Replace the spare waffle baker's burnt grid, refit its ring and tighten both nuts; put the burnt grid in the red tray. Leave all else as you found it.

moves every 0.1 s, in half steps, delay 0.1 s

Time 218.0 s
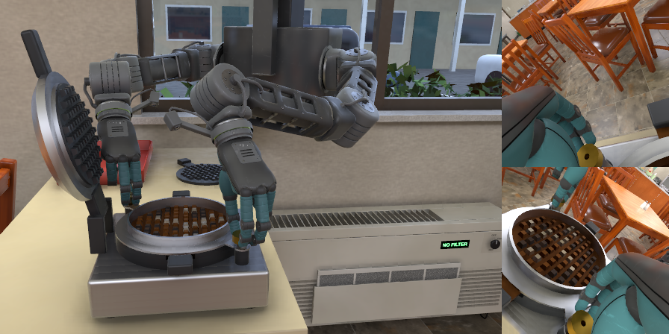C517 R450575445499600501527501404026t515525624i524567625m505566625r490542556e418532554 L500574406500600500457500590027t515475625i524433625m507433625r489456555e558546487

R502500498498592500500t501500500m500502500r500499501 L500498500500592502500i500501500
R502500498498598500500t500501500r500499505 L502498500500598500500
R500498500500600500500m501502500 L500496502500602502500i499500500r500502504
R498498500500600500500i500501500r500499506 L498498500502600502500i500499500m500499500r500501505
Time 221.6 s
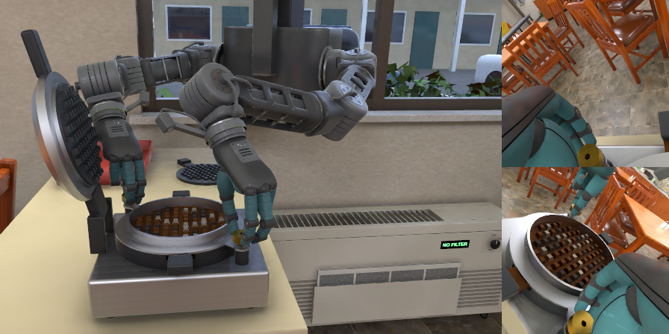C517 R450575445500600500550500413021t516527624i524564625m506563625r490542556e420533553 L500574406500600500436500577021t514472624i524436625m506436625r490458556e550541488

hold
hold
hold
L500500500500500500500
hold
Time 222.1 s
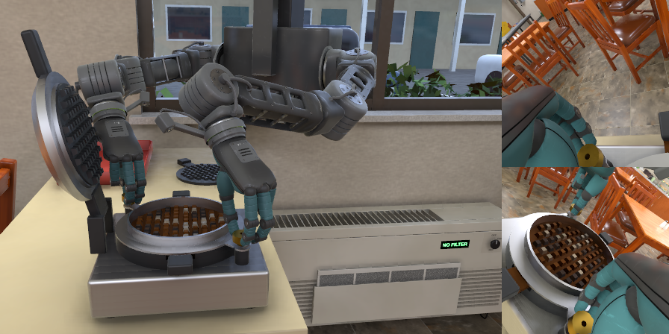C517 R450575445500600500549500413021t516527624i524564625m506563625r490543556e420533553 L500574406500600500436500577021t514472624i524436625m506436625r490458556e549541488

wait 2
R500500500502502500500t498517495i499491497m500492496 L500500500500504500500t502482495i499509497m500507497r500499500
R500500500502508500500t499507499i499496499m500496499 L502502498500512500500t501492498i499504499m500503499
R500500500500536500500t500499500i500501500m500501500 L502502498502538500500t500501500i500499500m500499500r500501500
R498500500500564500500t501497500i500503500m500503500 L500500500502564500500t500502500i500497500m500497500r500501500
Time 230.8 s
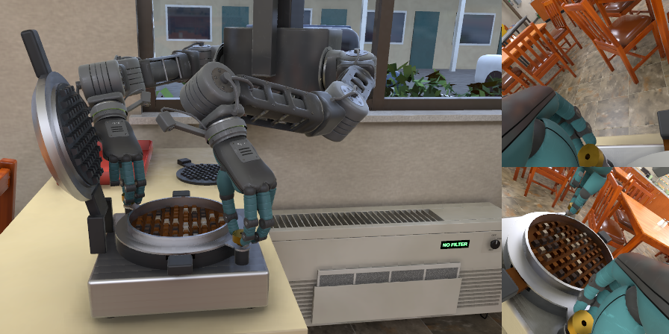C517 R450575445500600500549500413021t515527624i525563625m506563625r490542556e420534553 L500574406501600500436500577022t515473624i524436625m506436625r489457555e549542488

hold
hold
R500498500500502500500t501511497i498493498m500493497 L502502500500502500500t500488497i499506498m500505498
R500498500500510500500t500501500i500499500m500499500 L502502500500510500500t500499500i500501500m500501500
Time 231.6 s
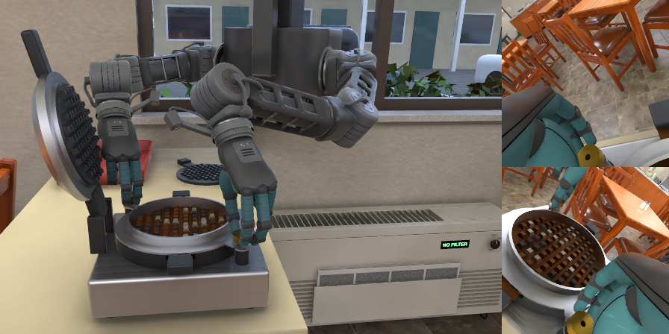C517 R450575445499600501527501404026t514524624i525565626m506565626r490542556e418532554 L500574406501600500457500590027t516476624i524434625m506434625r489457555e558546486

R500500500500592498500t501500500m500501500 L498500502500592502500
R502500498500596500500t500501500i500502500m500502500r500499504 L498498502502598502500i500499500m500499500r500500501
R500502498500600500500t500502500i499501500r500499505 L500498500502602502500t499499500r500501505e555502499
R500500498498600500500r500499505 L500496500500602502500m500499500r500501506
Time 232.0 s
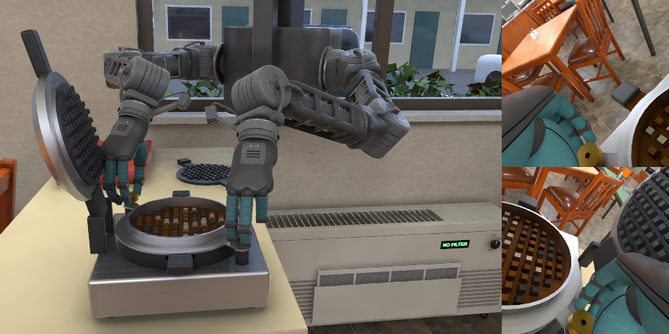C517 R450575445500600501462501408030t515523624i525568626m506568626r490542557e422527551 L500574406501600501521499598029t516476624i524432625m506432625r489457556e573550486

R500500500500596500500r500499506 L498496500500598502500i499499500m500499500
R500500502500582500500 L496496501499584504500r501501505
R502500500502570500500 L496496501499568504500
R500502500502562500500 L500498502500560502500r501501504e477472491
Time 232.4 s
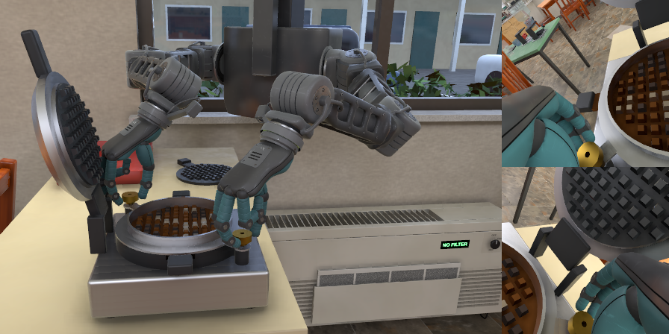C517 R449575445500600500410500457030t515524624i524569626m506569626r490540565e444527542 L500573406500600500582500557030t515476624i524431625m506431625r490459563e575548485

R502502502500542500500t500501500 L500500500500544500500r500501502
R502500502500518500500
L498502502500504500500
Rr500500501
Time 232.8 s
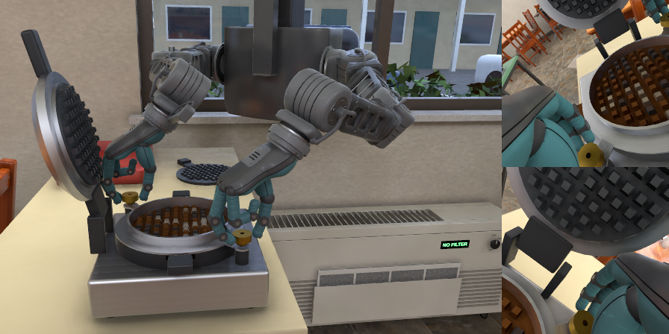C517 R450575445500600500402500481030t515524624i524569626m506569626r490540565e455527540 L500573406500600500594500535030t515476624i523430625m506431625r490460566e573544484

hold
hold
hold
L500500500
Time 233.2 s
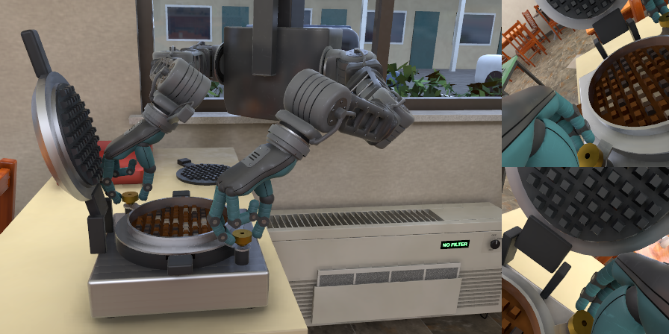C517 R450575445500600500402500481030t515524625i524569626m506569626r490540566e455527540 L500574406500600500593500535030t515476624i523430625m506431625r490460566e573544484

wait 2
Rt500503500i500496500m500497500 Lt500498500i500502500m500502500
Rt500506500i500494500m500494500 L500500500t500495500i500505500m500505500
Ri500494500
Rt500500499i500499500m500494500 Lt500499500i500505500m500502500
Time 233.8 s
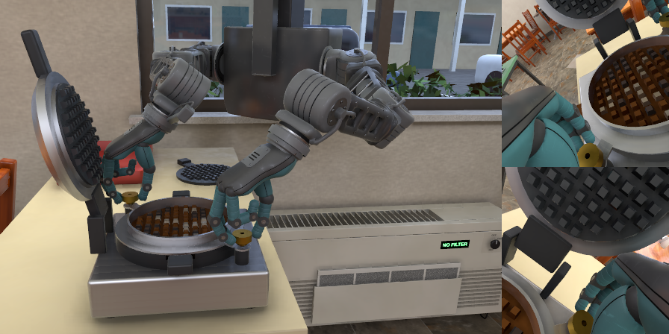C517 R450575445500600500402500481026t515525625i524566626m506567626r490540566e455527540 L500574406500600500593500536027t515474624i523432625m506432625r490460566e573544484

Rt500508498i499495498m500497498 Lt500494499i500502500m500503499
Rt501517495i499492497m500494496r500500497 Lt501485496i499506498m500506497r500499498
Rt502526492i498488496m500491495 Lt502477493i499509497m500510496r500500497
R500500500500482500500m500490496r500500497 L500500500500482500500i499510497
R500500500500458502500r500500497 L500500498500458500500t502478493i498512497m499512496r500500497e522524504
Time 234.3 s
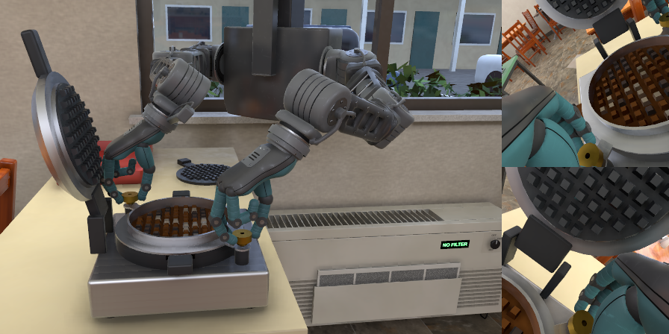C517 R450575445500600500402500480022t514528624i524565625m506565625r490540563e452527540 L500574406500600500593500537022t515472624i524434625m506434625r490460563e574545484

R498500500500444500500t503523493i498488496r500500497 L500500498500444500500r500500497
R498500500500434500500e409494529 L500500498500434500500e514514501
R500500498500420500500r500500497 L500500498500420500500m500510496r500500497
R500500498500406500500 L500500498498406500500
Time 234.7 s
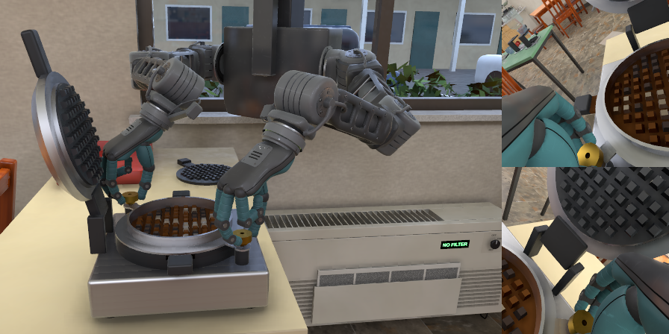C517 R450575445499600500420500440022t516528624i524565625m506564625r490540560e432526546 L500574406500600501569499572021t515472624i524435626m505436625r490460560e578549485

R500500498500398500500e418510543 L500500498498398500500
R500498498500398500500r500501498 L500498498500398500500t502477492r500499498
R500498498500404500500e455510530 L500496498500404500500
R500498498500410498500 L503496496500410500500e429474500
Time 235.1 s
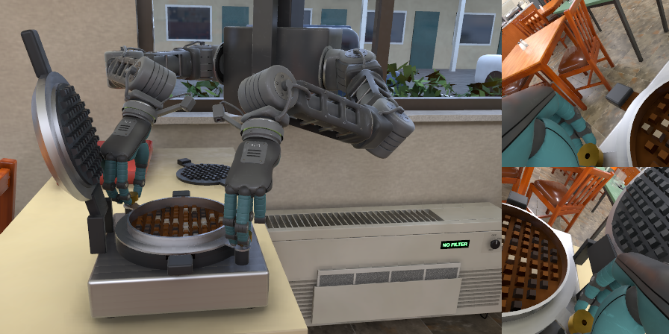C517 R450575445499600501479500402021t516528624i524565625m506564625r490541558e419529554 L500573406500600500504500600021t515472624i524435626m506436625r490459558e569549485

R500498498500416498500r500501499 L503496496500414498500r500499499
R500500498500416500500 L502496498500416498500
R502498498498428500500 L502496498500430498500
R502500498498460500500 L502496498498460500500
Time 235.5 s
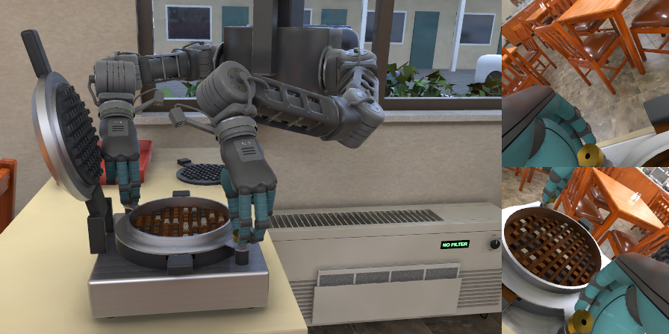C517 R450575445499600501540501408021t517528624i524565625m506564625r490542556e420533553 L500573406500600500445500584021t515472624i524435626m506436625r490458556e552542487

L502498500
R502500498500498500500
Rt499522493r500501499
hold
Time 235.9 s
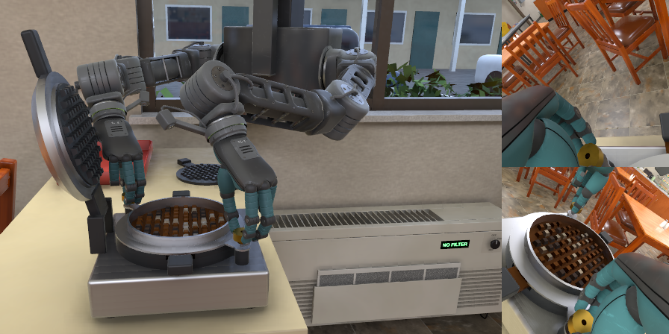C517 R450575445500600500550500413021t517528624i524565625m506564625r490542556e421533553 L500573406500600499436500577021t515472624i524435626m506436625r490458556e550541488

Rt499514496i499492498m500494498
R502498498500504500500t500502500i500499500m500499500r500499501
R500498498500516500500t501498500i500502500m500502500
R500500500500544500500t501497500i500504500m500504500
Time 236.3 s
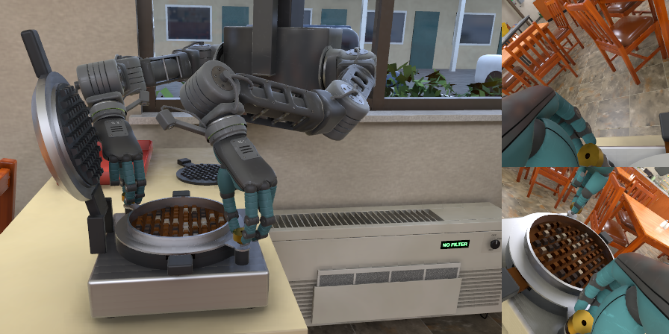C517 R450575445500600500549500413023t516527625i524565625m506564625r490543556e421533553 L500573406500600500437500577021t515472624i524435626m506436625r490458556e550541488

R500502500500570500500
R502502500500584500500e495506505
R500500500500594500500m500502500r500499502e516520489
R502500500500600500500t499500500r500499505
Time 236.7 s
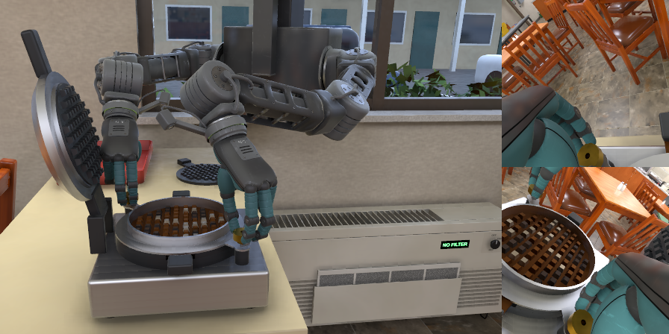C517 R450575445500600500498500400029t517524625i524569625m506568625r490542557e419533554 L500573406500600500437500577021t515472624i524435626m506436625r490458556e550541488

R500498498500606500500r500499505
R500500498498590500500r500499506
R502500500498550500500r500499505
hold
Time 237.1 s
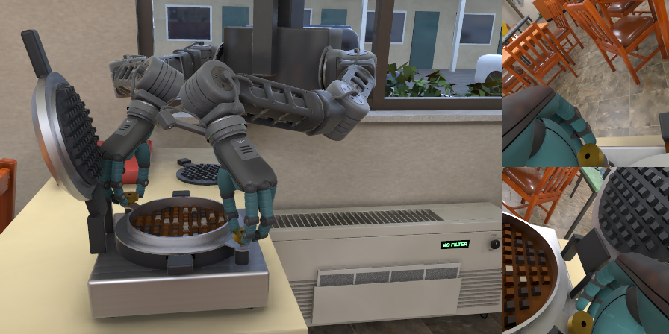C517 R450575445500600499437500422030t516524625i524569625m506569625r490540563e428532548 L500573406500600500437500578021t515472624i524435626m506436625r490458556e550541488

hold
hold
hold
Rt499506500i500495500m500495500
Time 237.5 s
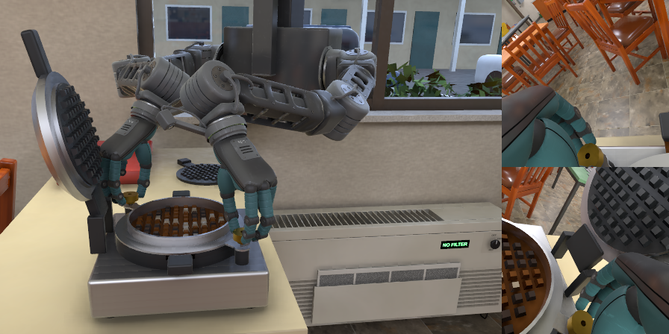C517 R450575445500600500435500424030t516524625i524569625m506569625r490540566e428532548 L500573406500600500437500577021t515472624i524435626m506436625r490458556e550541488

hold
Rt499501500i500495500m500495500
Rt500502500i500499500m500499500
Rt501511497i499496498m500496498
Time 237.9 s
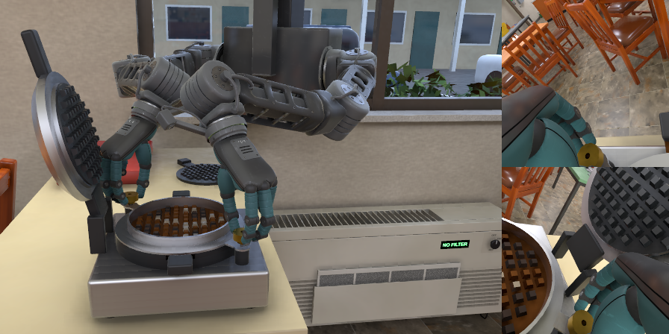C517 R450575445500600500435500424025t515525625i524565626m506566626r490540566e428532548 L500573406500600500437500577021t515472624i524435626m506436625r490458556e550541488

Rt502520495i498492498m500493497r500500497
R500500500502496500500t502526491i498489496m500489495
R500498498502460500500r500500497
R500498498500418500500t502524492i498488496r500500497e444506534 Lt504477493i498512496m500509497r500499499
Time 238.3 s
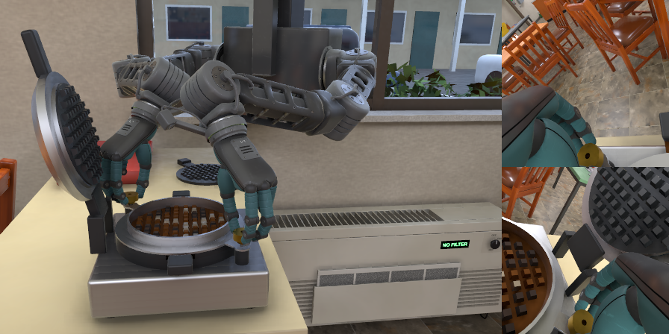C517 R450575445500600501438500421022t515528624i524565625m507565625r490540563e427533549 L500573406500600500437500578021t515472624i524435626m506436625r490458556e550541488

R500496500500400500500m499489496
R500494500500402500500r500500497e462502525
R500496498500406498500
R500496498498410498500r500501497
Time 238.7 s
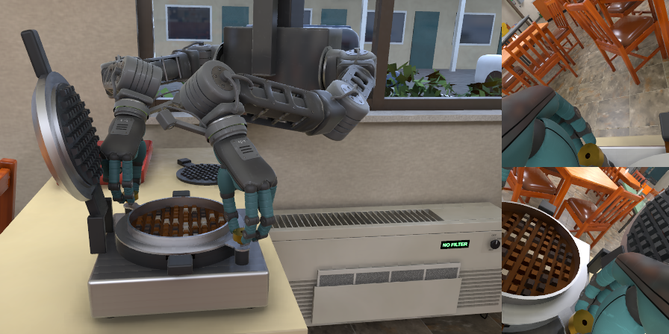C517 R450575445499600501494501400022t515528624i523565625m506565625r490540560e419533554 L500573406500600500437500577021t516472624i523435626m506436625r490457555e550541488

R502498498498418498500e517504487
R502496498498446500500
Rr500501499
R500498500500496500500
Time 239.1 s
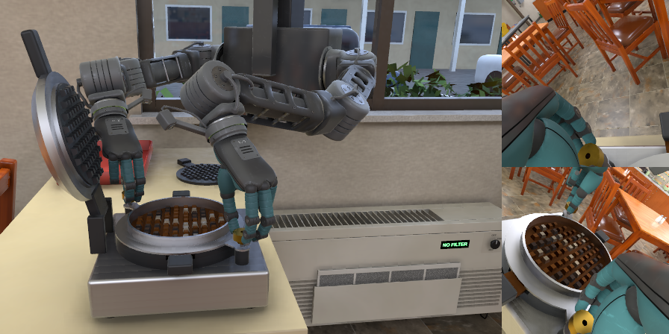C517 R450574445500600500549500413022t515528624i523564625m506565625r490541557e421534552 L500573406500600500437500577021t516472624i523435626m506436625r490457555e550541488

hold
Ri499489497r500501499 Lt502477492m500508497
hold
R500496500 L500496498
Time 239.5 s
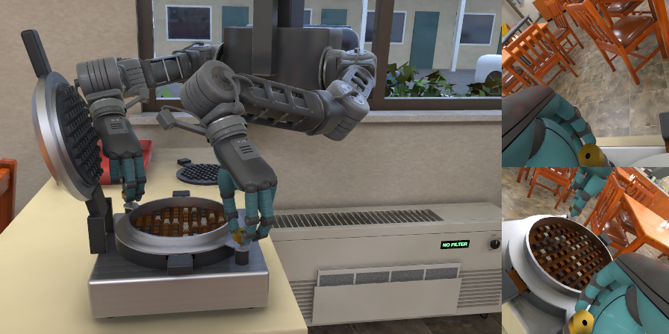C517 R450574445500600500549500413022t515528624i524565625m506565625r490542556e421534552 L500573406500600500437500577021t516472624i523435626m506436625r490457555e550541488

R500490500 L500490498
R500484498 L500484498
R500482500 L502480498
R500482512 L501480504502510500500
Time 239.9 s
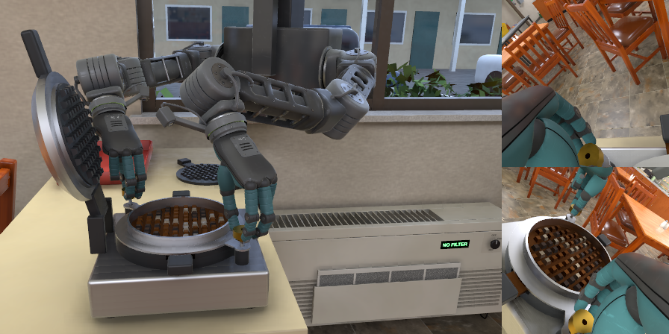C517 R450572445500600500549500413021t515528624i524565625m506565625r490543556e421533552 L500571406500600500437500577021t515471624i524435626m506435625r490457555e550540488

R496484528500498500500 L498480512502522500500
R489484543500496500500 L493486533500532500500
R482484551500496500500 L493492554500538500500e567538491
R464488548500494500500 L492498570500540500500e571538494
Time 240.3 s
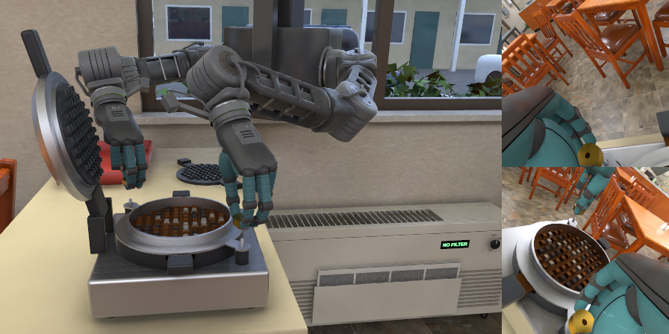C517 R449569450500600500550500414021t515528624i524565625m506565625r490543556e416533556 L500567409500600500448500585021t515471624i524435626m506435625r490457555e556543486

R449496539500494500500 L491500578500538500500
R441502531502494500500 L490502582502538500500
R439504529502492500500 L489504584502540498500
R440504527500492500500e474500527 L489504584502540498500
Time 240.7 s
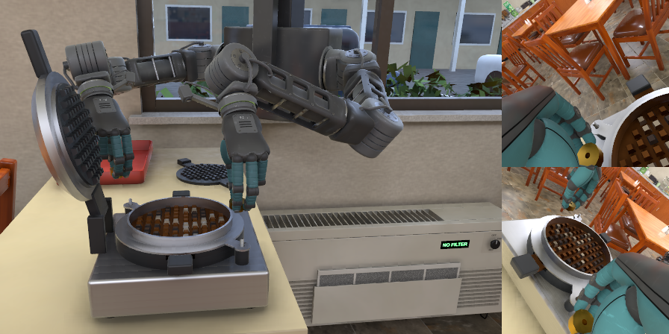C517 R438567460499600500554501416021t515528624i524565625m506565625r490543556e406535565 L498567427500600500478500598021t515471624i524435626m506435625r490457555e572553486

R438508526500492500500 L489502584502540500500
R438514524500494500500 L490502582502540500500
R442524523500494500500 L490502582500538500500e535514507
R449534518500494500500 L490504582502538500500e533510507
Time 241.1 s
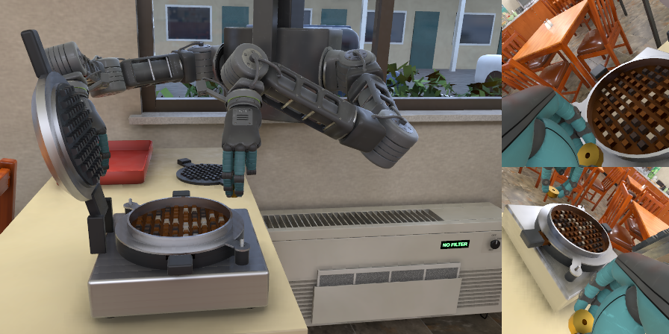C517 R426569464499600500558500419021t515528624i524565625m506565625r490543556e402536570 L496568443500600500504500600021t515471624i524435626m506435625r490457555e578557488

R456546516500494500500 L490504582502540500500
R471556511 L490504582502540500500t501478493
R484564507 L490508582502538500500
R495564503 L489526577500538500500
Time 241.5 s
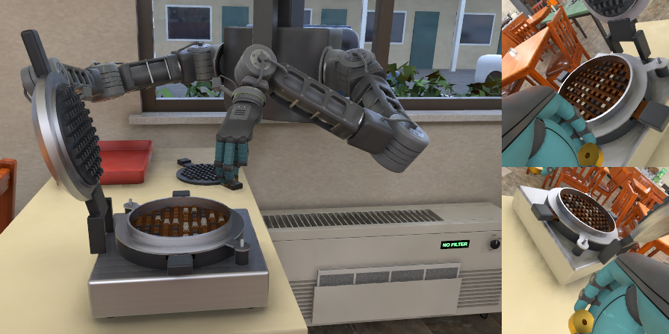C517 R417578468500600500562500421021t515528624i524565625m506565625r490543556e400540574 L494568460500600500532500595021t515471624i524435626m506435626r490457555e585559489

R498562500500498500500 L490548569500538500500
R500558498 L494574550502532498500
R500552498 L499594526502524500500
R500542500 L500598510500516500500t504478493m500510496
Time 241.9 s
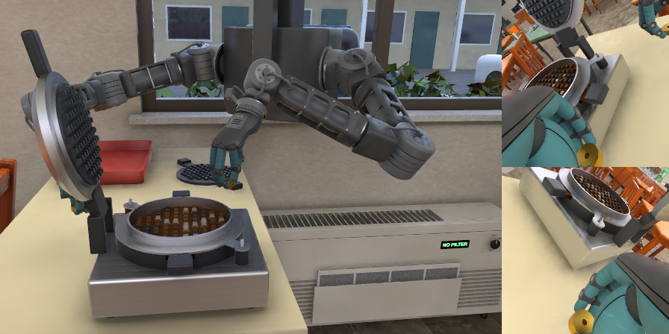C517 R417592468500600500562500422021t515528624i524565625m506565625r490543556e401546574 L492578475501600500556500583021t514471624i524435626m506435626r490457555e591565493

R500534500e502506500 L500588502500510500500
R500524500 L498564500500506500500
R498516498 L500542498500504500500
L500522498
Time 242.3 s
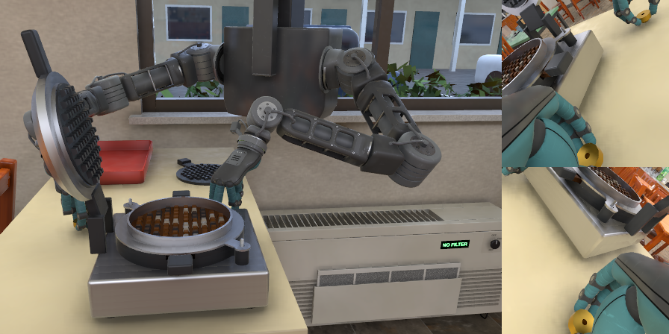C517 R417600468500600500562500422021t515528624i524565625m506565625r490543556e402549574 L492597476501600500563499577021t514471624i524435626m506435625r490457555e597571498

R500502500i498488496
L500502500
hold
hold
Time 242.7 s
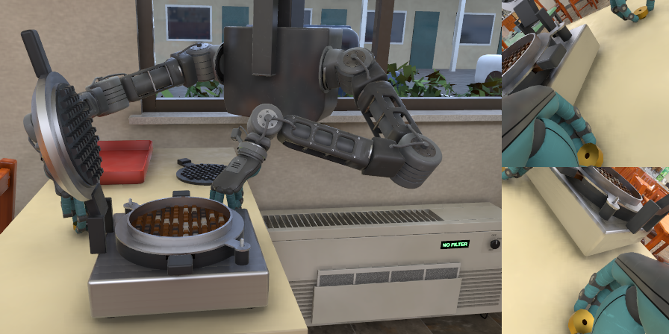C517 R417601468500600500562500422021t514528624i525564625m506565625r490543556e402549574 L492599476501600500564499577021t514471624i524435625m506435625r490457555e597571499

R500504500
R500508500
hold
hold
Rt503519495i498491498m500491497 L500500500t503482495i498510497m500508498
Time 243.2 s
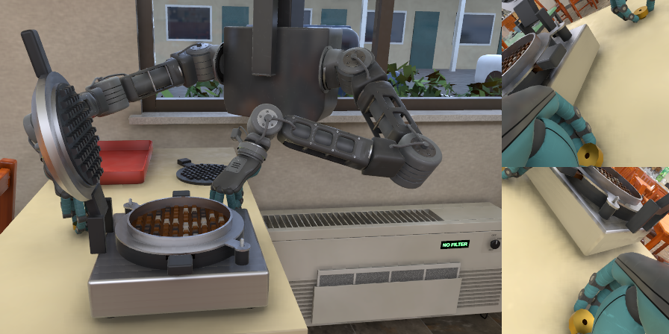C517 R417601468500600500562500422021t514528624i525564625m506564625r490543556e402549574 L492599476501600500564499577021t514471624i524435625m506435625r490457555e597571499

R500504500t501507498i499496499m500497499 Lt501493498i499504499m500503499
Rt500499500i500501500m500501500 L500498500t500501500i500499500m500499500
R502502502t500497500i500503500m500503500 L500496500t500503500i500497500m500497500
R502492502t500496500i500505500m500505500 L500486500t500504500i500495500m500495500
